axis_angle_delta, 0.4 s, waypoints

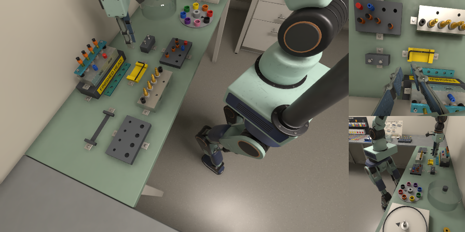R 498 232 980, -1 0 -100, -70 71 1, 26. Camera -26 465 1430, 35 -27 -90, -68 -73 -5

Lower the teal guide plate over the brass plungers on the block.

position: 3.9 0.7 -5.0; rotation: 0.01 -0.04 -1.00 19.8
